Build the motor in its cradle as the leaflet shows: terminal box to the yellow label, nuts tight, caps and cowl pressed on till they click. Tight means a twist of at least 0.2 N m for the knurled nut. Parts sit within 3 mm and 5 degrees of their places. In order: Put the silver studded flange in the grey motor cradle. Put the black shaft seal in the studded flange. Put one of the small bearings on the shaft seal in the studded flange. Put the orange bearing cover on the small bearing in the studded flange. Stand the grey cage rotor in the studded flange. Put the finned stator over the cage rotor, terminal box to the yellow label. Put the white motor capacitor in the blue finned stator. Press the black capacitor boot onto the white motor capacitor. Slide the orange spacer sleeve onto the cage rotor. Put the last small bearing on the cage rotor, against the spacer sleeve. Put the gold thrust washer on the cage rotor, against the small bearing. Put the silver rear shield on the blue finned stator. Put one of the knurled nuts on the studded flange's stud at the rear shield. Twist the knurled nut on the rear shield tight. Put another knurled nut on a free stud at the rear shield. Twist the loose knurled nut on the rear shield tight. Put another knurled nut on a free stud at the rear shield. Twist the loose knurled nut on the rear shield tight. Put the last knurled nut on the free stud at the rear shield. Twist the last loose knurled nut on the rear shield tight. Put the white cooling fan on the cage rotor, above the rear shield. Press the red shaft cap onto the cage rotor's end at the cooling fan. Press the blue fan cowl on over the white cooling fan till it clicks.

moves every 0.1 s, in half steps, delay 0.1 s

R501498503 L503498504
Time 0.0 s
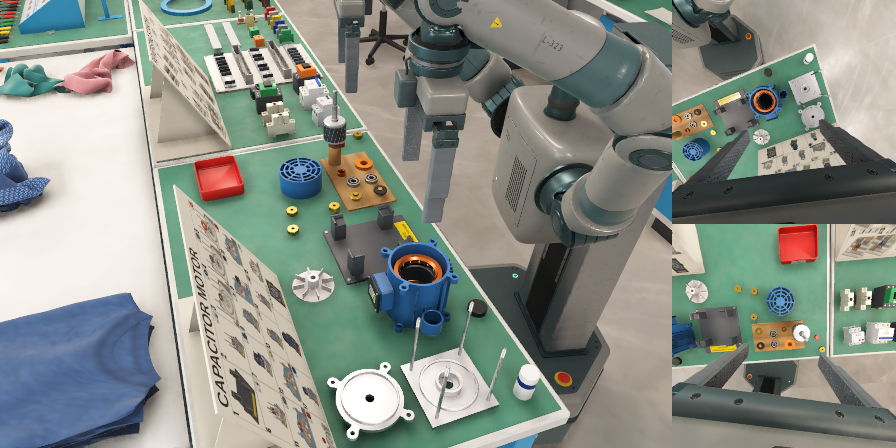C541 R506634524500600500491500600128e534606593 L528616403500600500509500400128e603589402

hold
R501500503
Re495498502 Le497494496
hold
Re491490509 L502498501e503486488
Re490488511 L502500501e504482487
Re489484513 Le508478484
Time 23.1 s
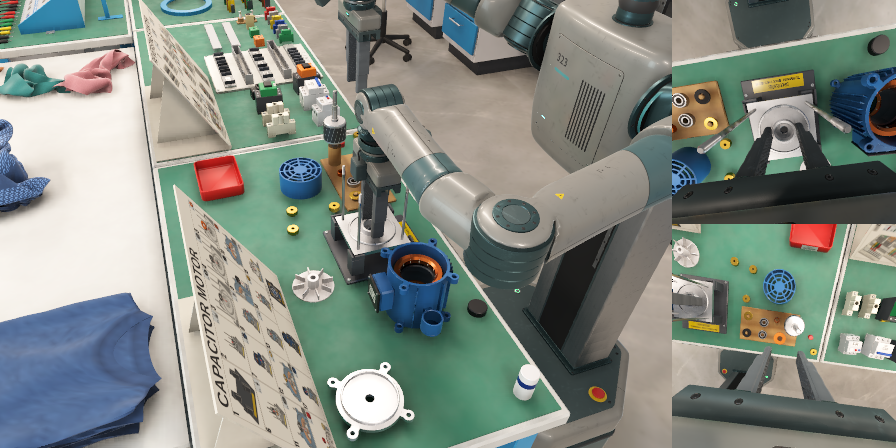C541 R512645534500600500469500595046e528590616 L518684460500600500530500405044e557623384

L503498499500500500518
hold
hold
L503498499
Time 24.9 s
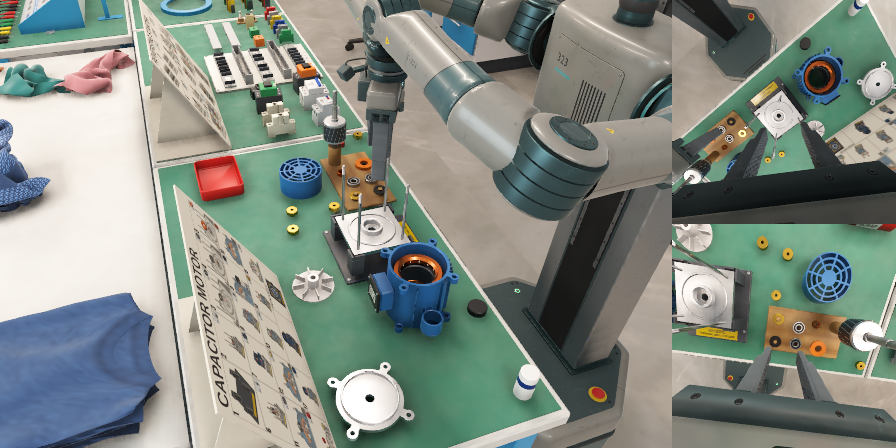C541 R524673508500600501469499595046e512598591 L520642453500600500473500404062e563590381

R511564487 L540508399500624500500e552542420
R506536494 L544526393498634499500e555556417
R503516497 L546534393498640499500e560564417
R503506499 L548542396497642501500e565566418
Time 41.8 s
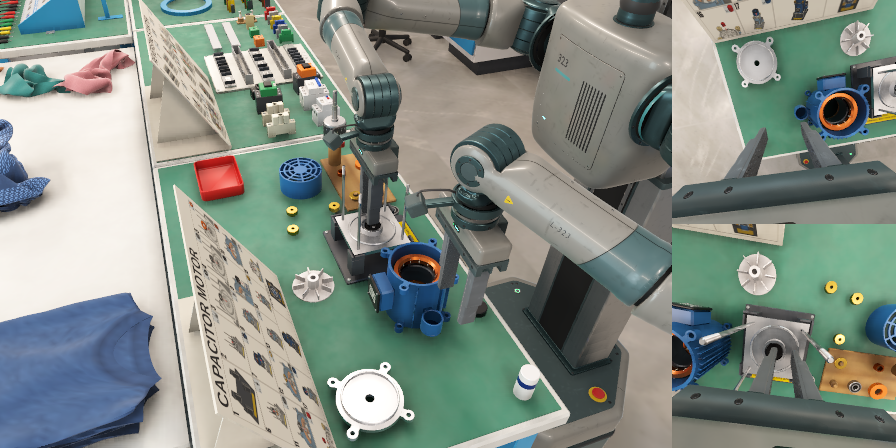C541 R517681464500600500469500595026e505603548 L546664392500600501473500596062e610614340

R501512503
R501512503
R501510503
R501508503
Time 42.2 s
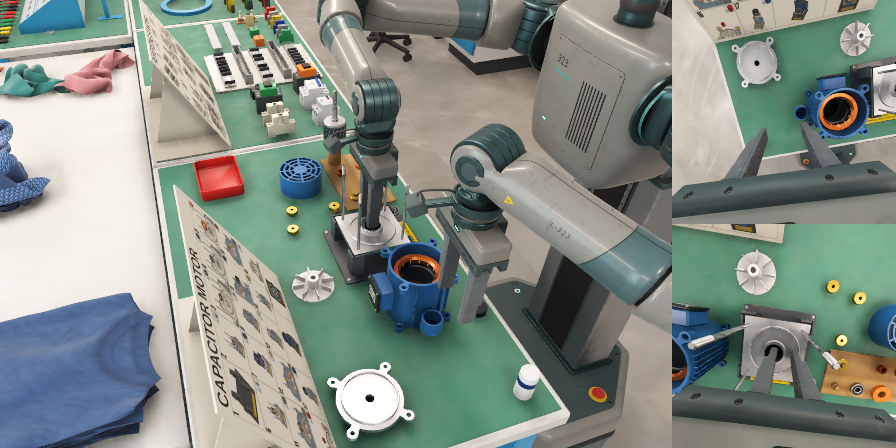C541 R517684464500600500469500595026e505604548 L546664392500600501473500596062e610614340

hold
hold
R501486503
R501472504
R497460516
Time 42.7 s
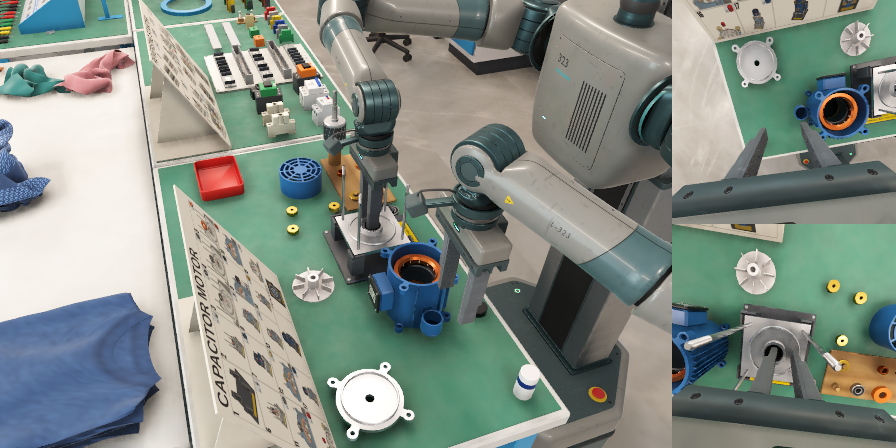C541 R517684464500600500469500595026e505605548 L546664392500600501473500596062e610614340

R491458533
R481466563
R470478589500494500500e502490587
R468488607500464500500e505498605
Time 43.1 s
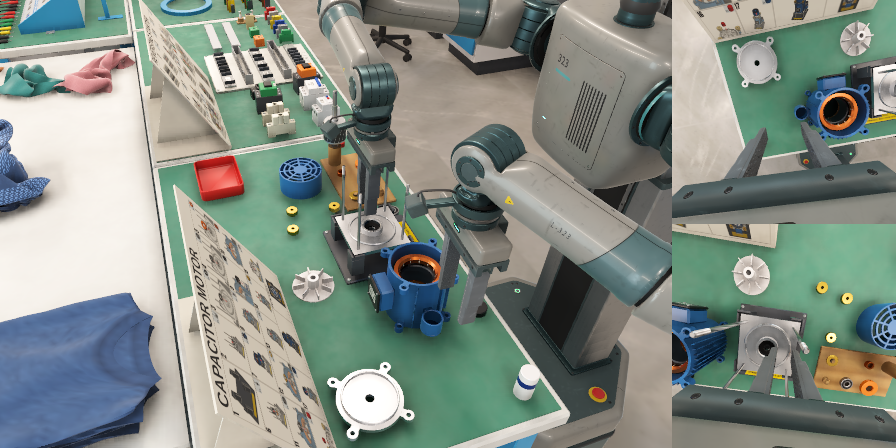C541 R515678470500600500469500595026e505602552 L546664392500600501473499596062e610614340

R475498612500430500500e508506608
R499506599500404500500e509514594
R525514582500392500500e509518575
R552520558502382501500
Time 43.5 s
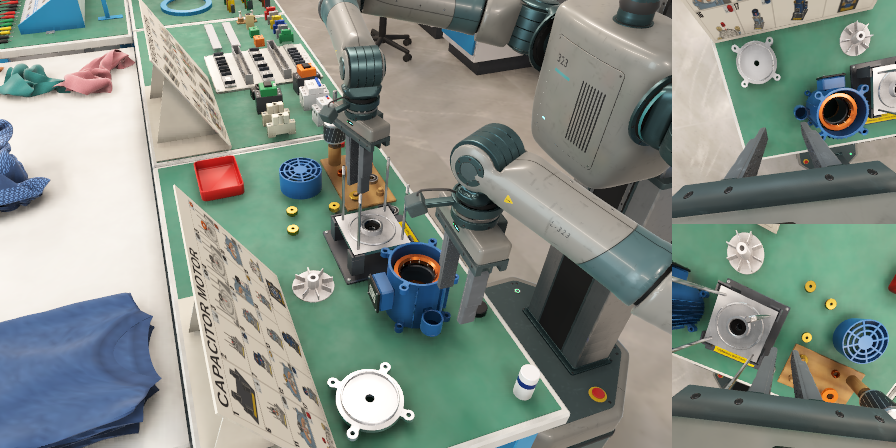C541 R512678486500600499438501578026e506602569 L546664393500600501473500596062e610614340

R573524541502374501500
R587534525502374501500
R589542513500382500500
R574546499500416500500
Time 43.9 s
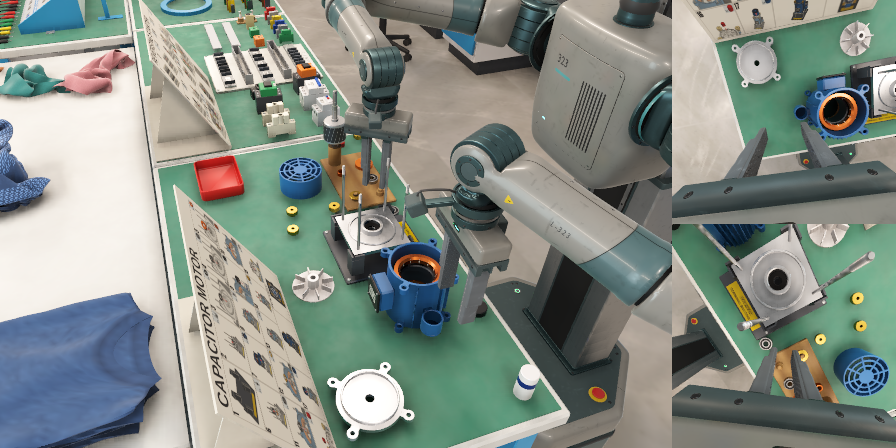C541 R523682492500600500403500523026e506605575 L546664392500600501473500596062e610614340

R554544491500452500500
R533532490
R517520493
hold
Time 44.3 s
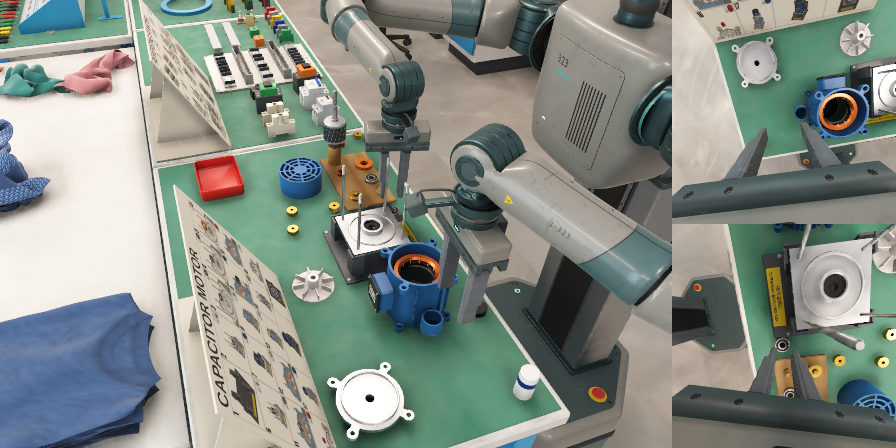C541 R531689491500600500400499495026e505610571 L546664392500600501473500596062e610614340

hold
hold
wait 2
R500498500500500500520
hold
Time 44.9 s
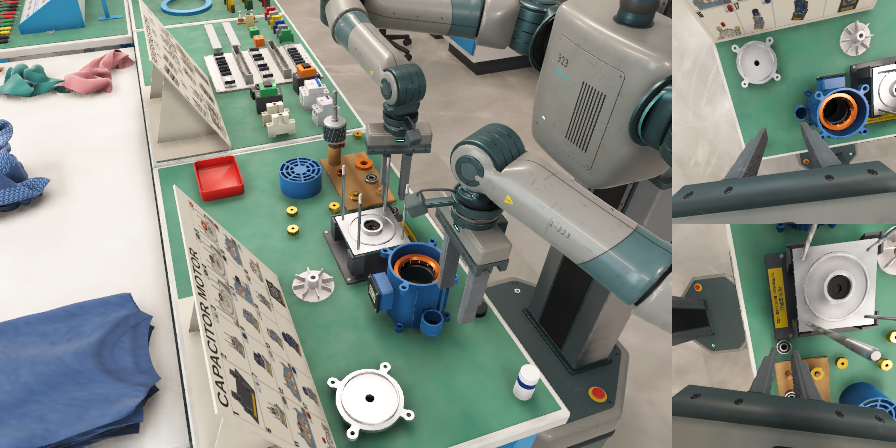C541 R531689490500600500400500495026e505611570 L546664392500600501473500596062e610614340

hold
R501498503
R503510503e499500502
R503530503500498500500
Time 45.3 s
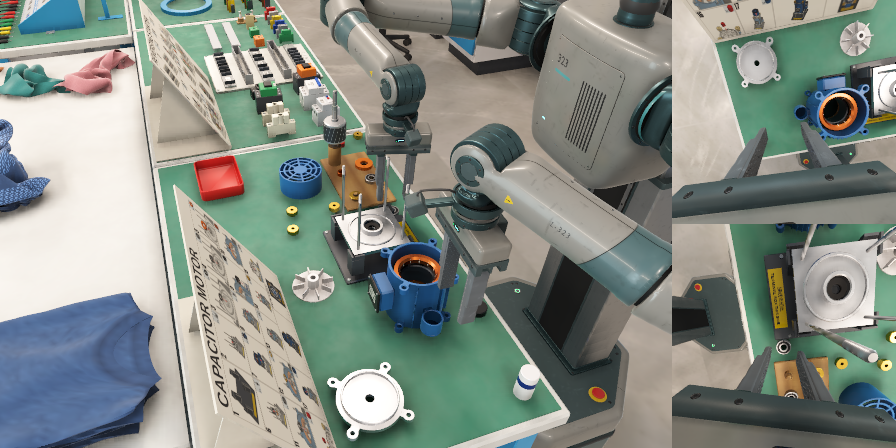C541 R531689490500600500400500494046e505611570 L546664392500600501473500596062e610614340

R503546503
R503550503
R503540503
hold
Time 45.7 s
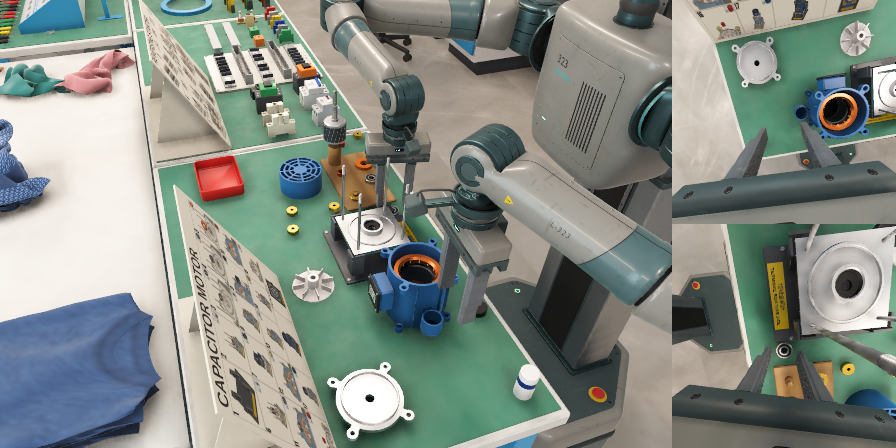C541 R531696491500600500400500494046e505614570 L546664392500600501473500596062e610614340

R502510501
hold
hold
hold
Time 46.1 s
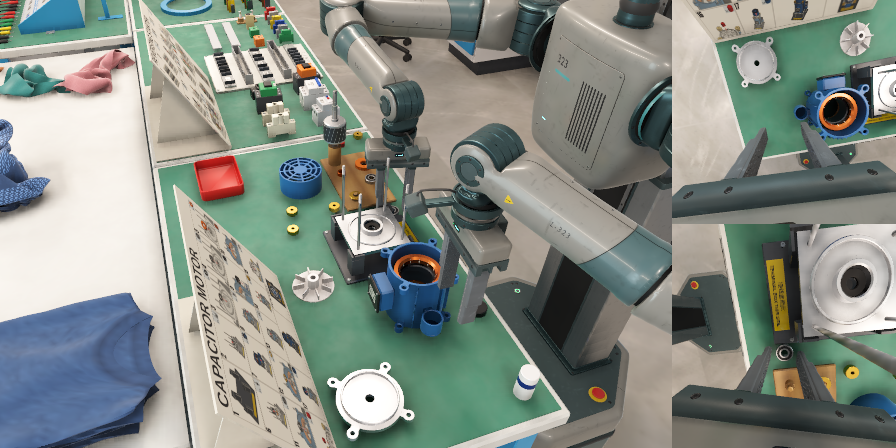C541 R532698490500600500400500494046e505616570 L546664392500600501473500596062e610614340

hold
hold
R501498503
hold
hold
R501498503500500500481
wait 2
R501500503
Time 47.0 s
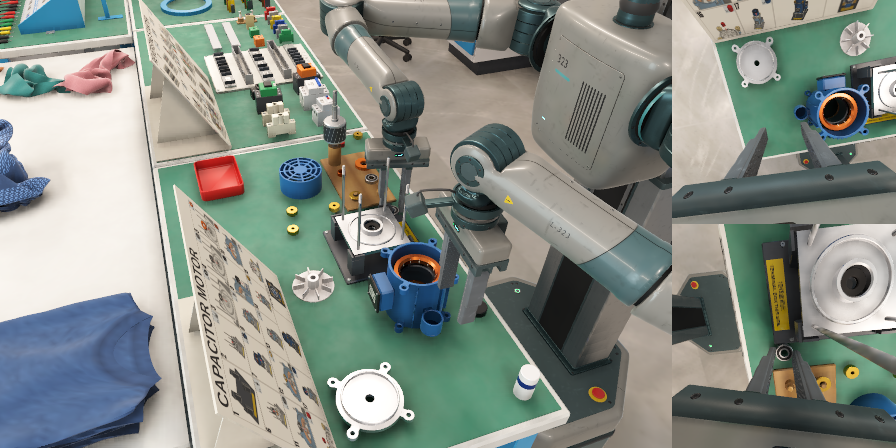C541 R532698491500600500400500494031e505616570 L546664392500600501473500596062e610614340

hold
R501498503500500500495
R501486503
R501466504
R490442505498510499500
R471420505500526500500
R446414505500558500500
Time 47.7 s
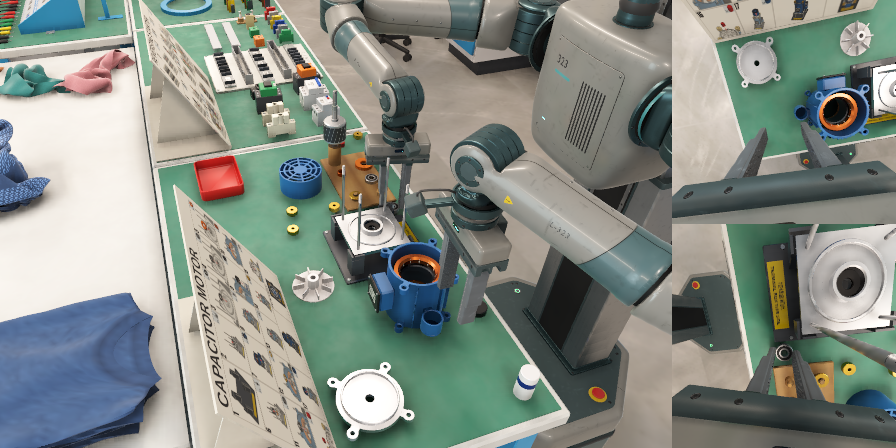C541 R531694491500600500400500494031e505614570 L546664392500600501473500596062e610614340

R422420506500596500500e509450524
R410432499500624500500e508456522
R408444492500636500500e506462508 L501498503
R424456475500632500500e501470479
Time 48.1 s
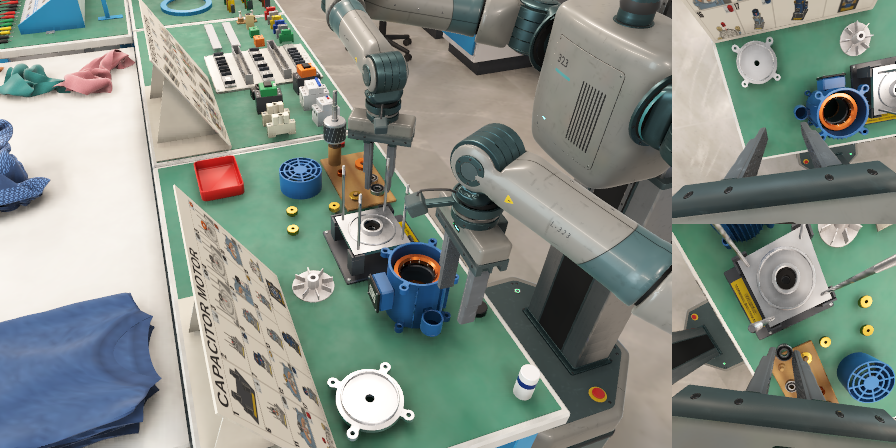C541 R521682491500600500407500536031e506606575 L546664392500600501473500596062e610614340

R449466449500622500500
R484476421499602502500
R517486394499574502500
R537492377499546502500
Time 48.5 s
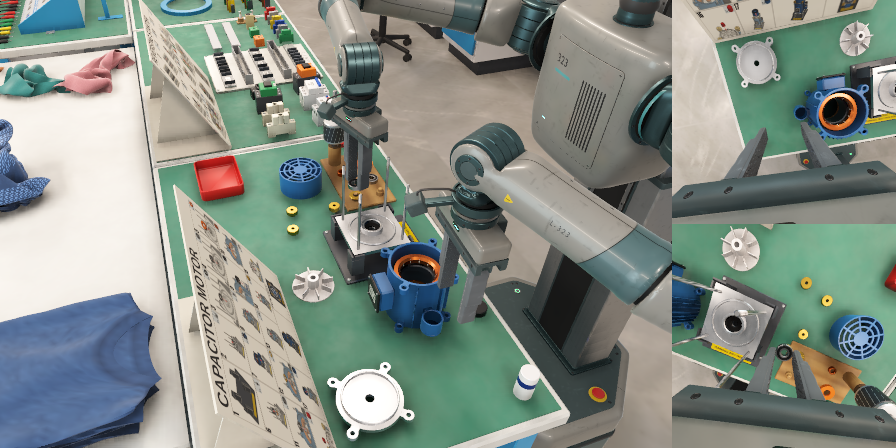C541 R511676485501600500450500586031e506602569 L546664393500600500473500596062e610614340

R547500372e498494368
R543508390
R532518422
R521522456
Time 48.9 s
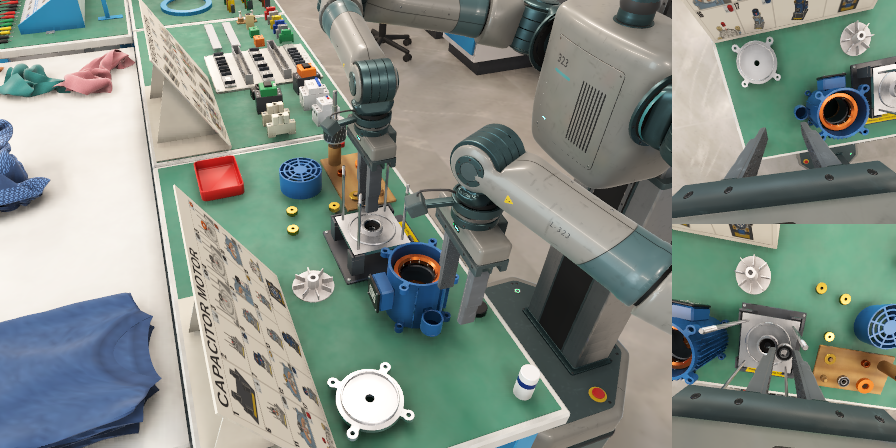C541 R517676466500600501468499595031e505600549 L546664392500600500473500596062e610614340

R510518482
hold
hold
hold
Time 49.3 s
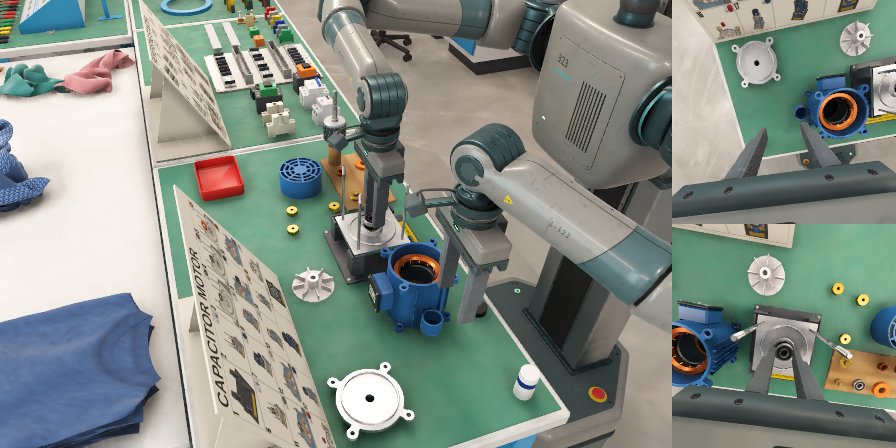C541 R519679460500600500468500595031e505602544 L546664393500600500473500596062e610614340

hold
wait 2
R501500503
R501504503
R503508503
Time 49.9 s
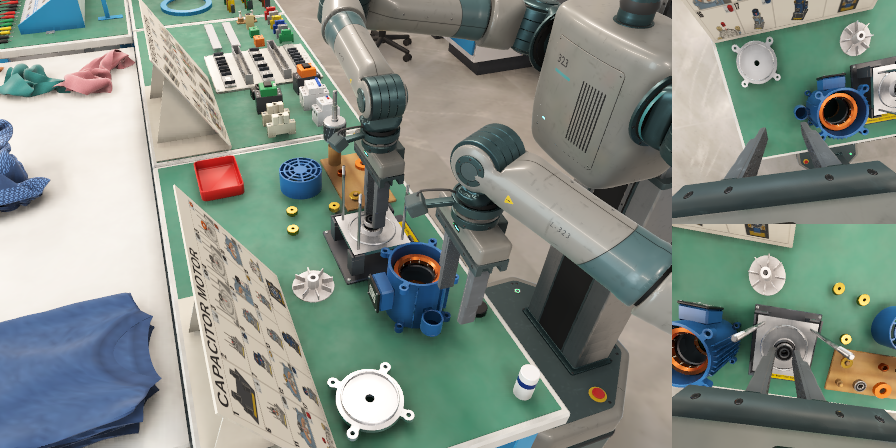C541 R519679460500600500468500595031e505602543 L546664392500600501473500596062e610614340

R503512503
R501512503
R501512503
R501512503
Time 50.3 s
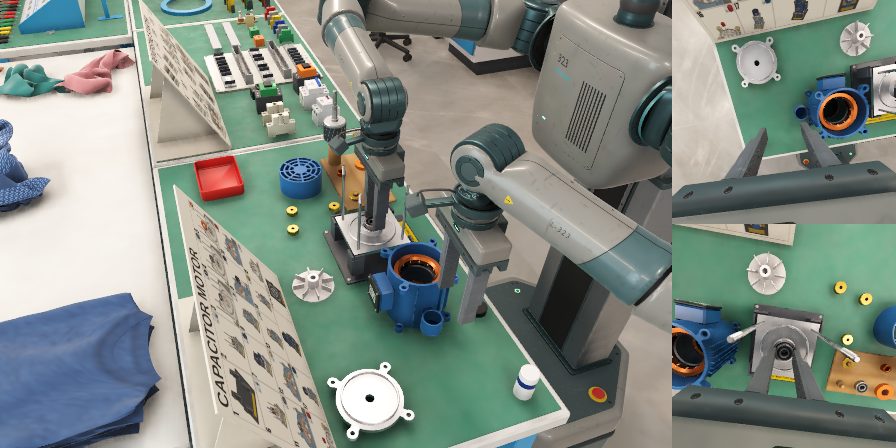C541 R519681460500600500468500595031e505603543 L546664392500600501473500596062e610614340

R501512503
R501510503
R501498503
hold
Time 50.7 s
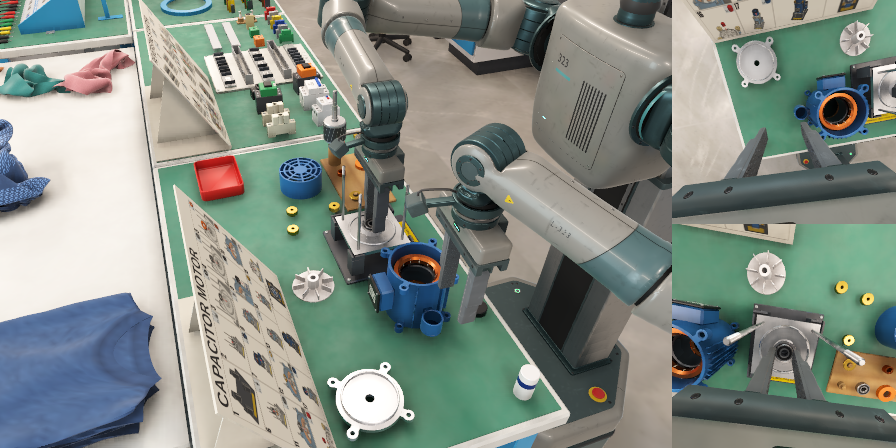C541 R519682460500600500468500595031e505604543 L546664392500600501473500596062e610614340

hold
hold
hold
hold
R501498503500500500527
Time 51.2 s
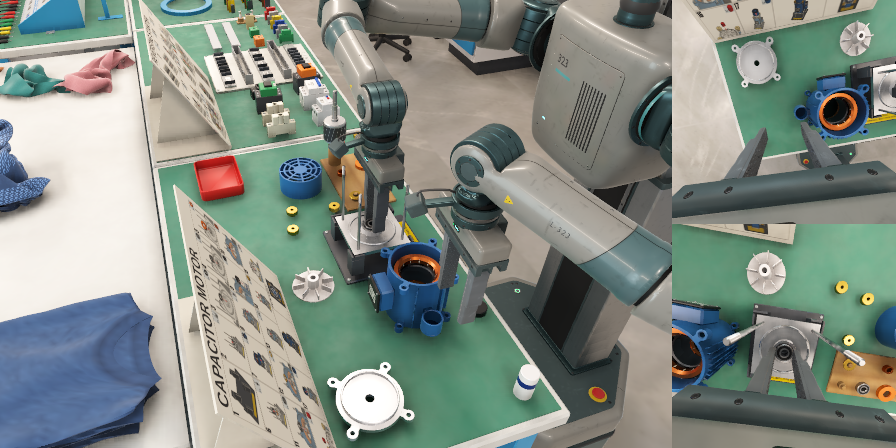C541 R519682460500600500468500595031e505604543 L546664392500600501473500596062e610614340

hold
hold
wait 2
R501494503
R501492503
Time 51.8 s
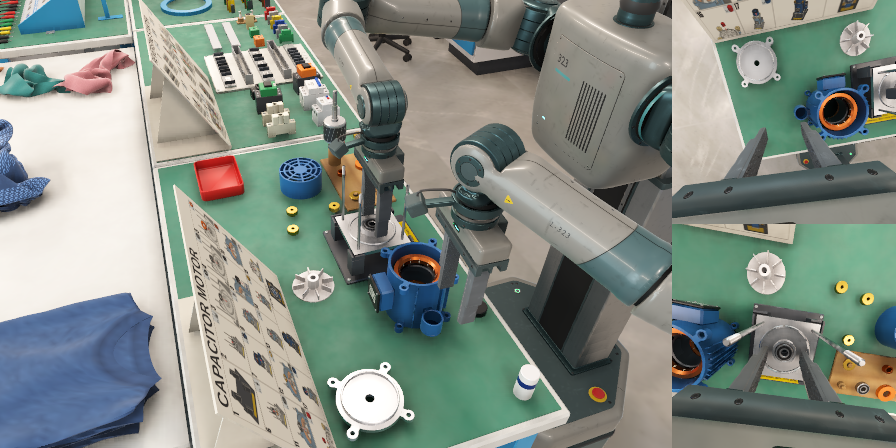C541 R519682460500600500468500595058e505604543 L546664392500600501473500596062e610614340

R500480506
R498466512500502500500
R491460533500506500500
R483462558500512500500
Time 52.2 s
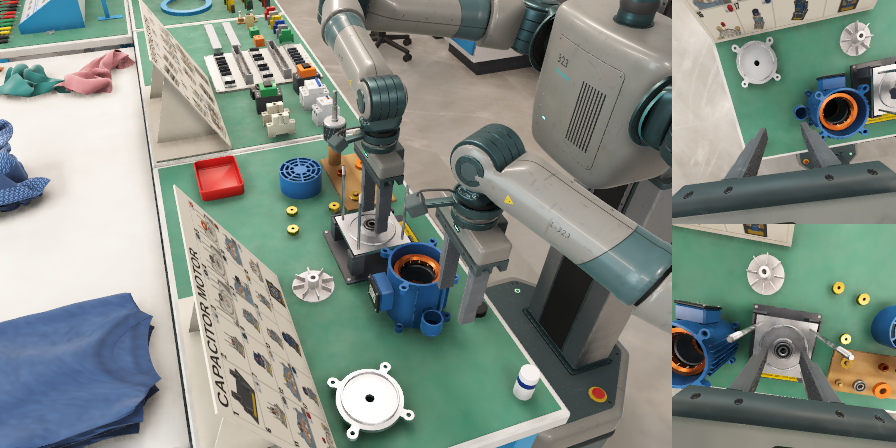C541 R519679461500600500468500595058e505603544 L546664392500600501473500596062e610614340

R477474594500522500500
R475486626500530500500e502492625
R479498651500540500500e509498651
R489504665500546500500e519500664
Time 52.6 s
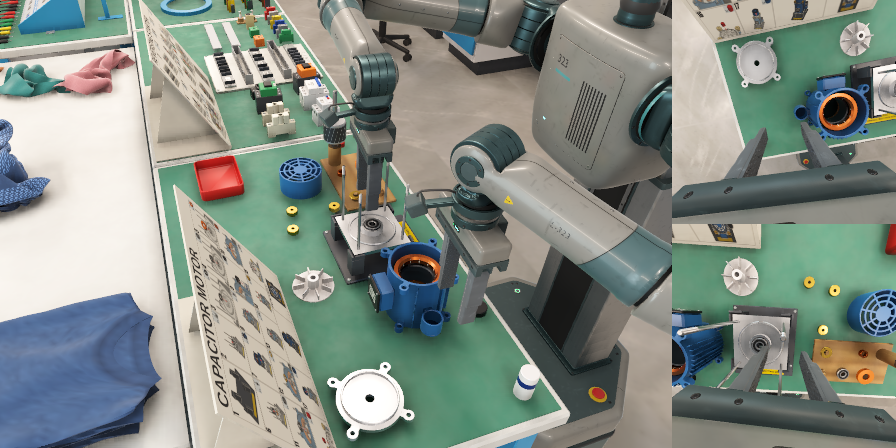C541 R515675475500600500480500598058e505600556 L546664392500600501473499596062e610614340

R500510671500550500500
R507510673501552498500
R512514673501550498500
R514520673501548498500
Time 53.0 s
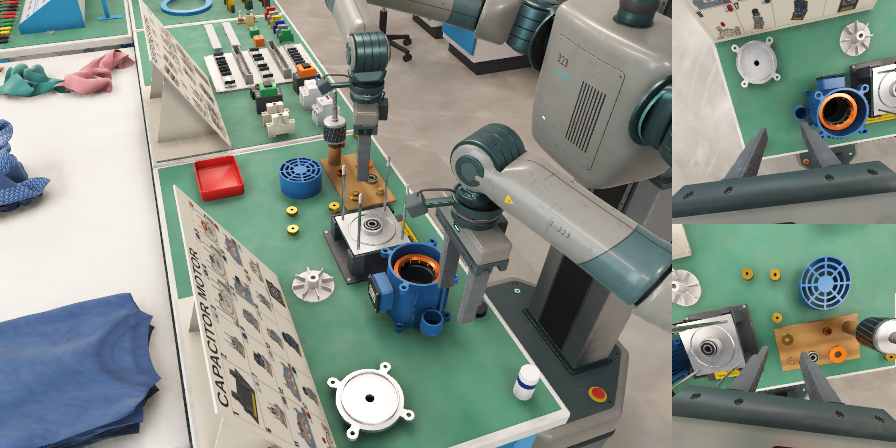C541 R515677501500600499506501600058e509601583 L546664393500600501473499596062e610614340

R514532661503542499500e567528653
R512546645503536499500e567532632
R511552611503526499500
R509556575
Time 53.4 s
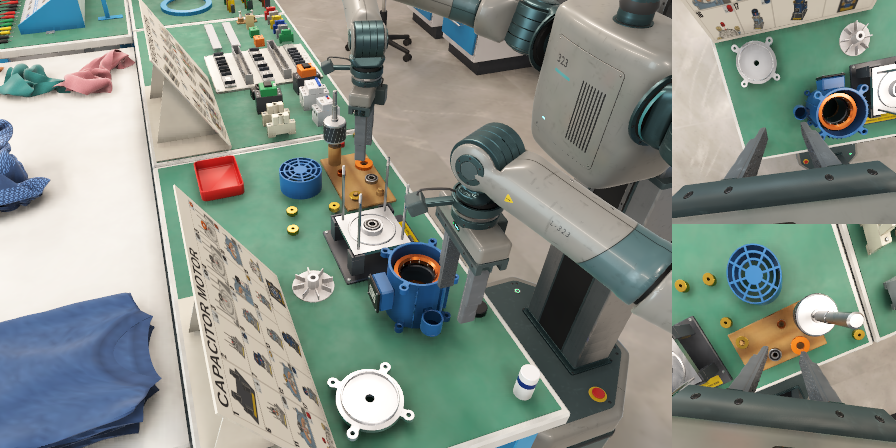C541 R516682526500600499528501596058e519605608 L546664393500600501473500596062e610614340

R506544540
R504528518
R502512507
hold
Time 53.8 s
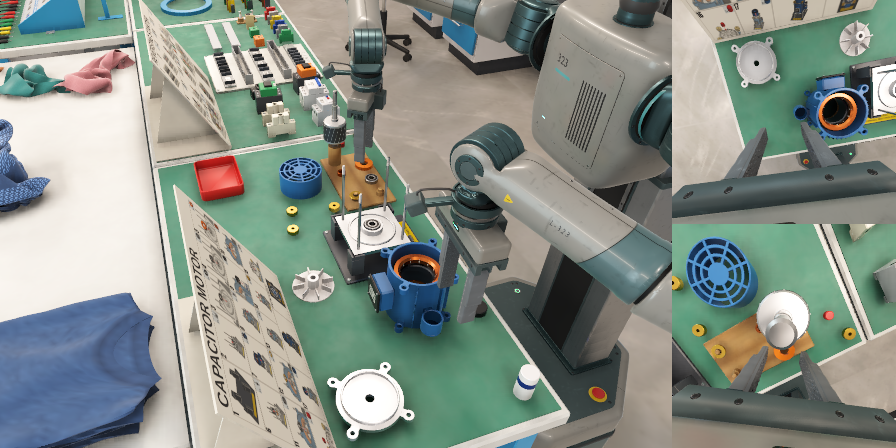C541 R517689533501600500533500595058e524609617 L546664393500600500473500596062e610614340

hold
hold
hold
R504516501
R506534500
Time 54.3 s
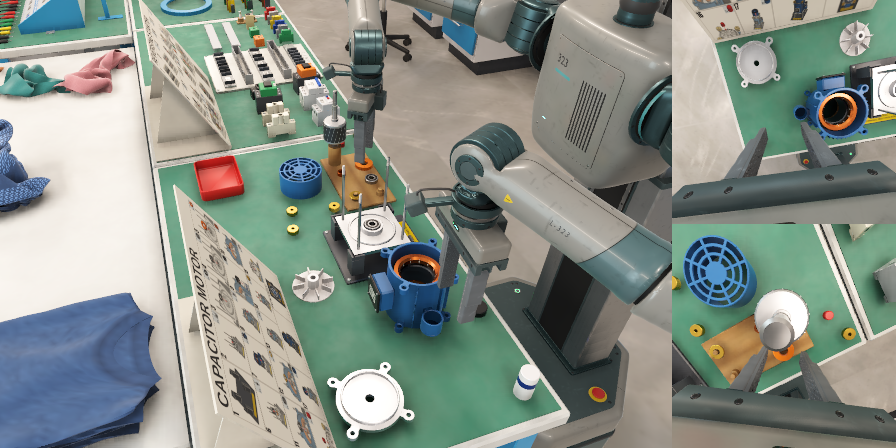C541 R517689533501600500533500595058e525610617 L546664393500600500473500596062e610614340

R506544502
R504542501
R504528501
hold
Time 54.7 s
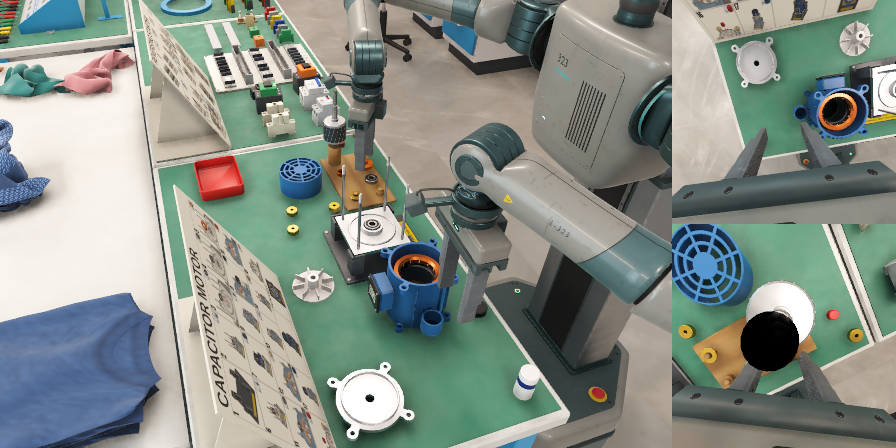C541 R518696533501600500533500595058e524613616 L546664393500600500473500596062e610614340

R502504501499500502500
hold
hold
hold
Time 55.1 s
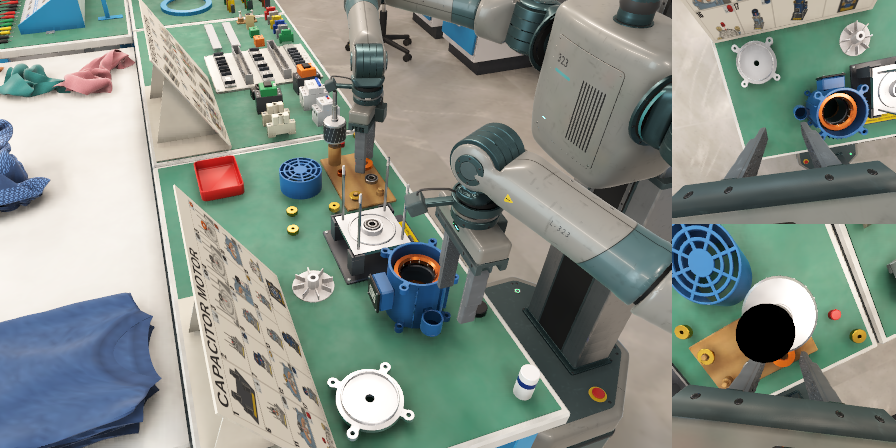C541 R518697533500600500533500595058e524614617 L546664393500600500473500596062e610614340

R502498501500500500480
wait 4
R503498499500500500494
R503494499
R501478496
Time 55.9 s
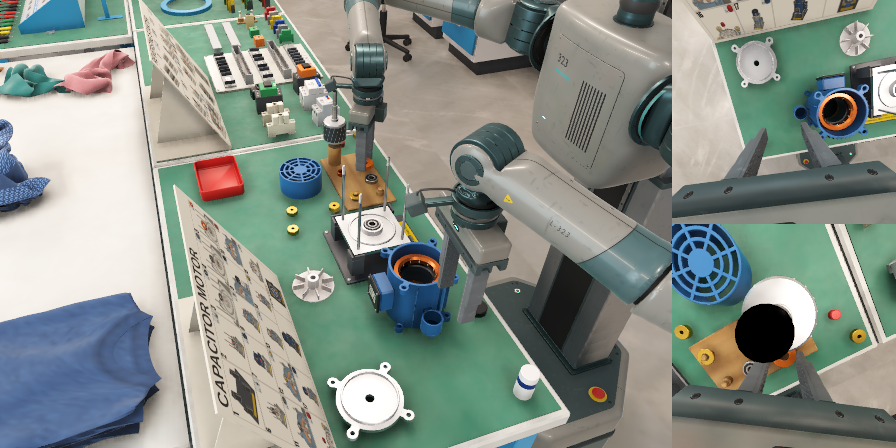C541 R518697533500600500533500595043e524614616 L546664393500600500473500596062e610614340

R499458489
R498438461500494500500
R494424429500486500500e460456432
R491424387500474500500e440448389
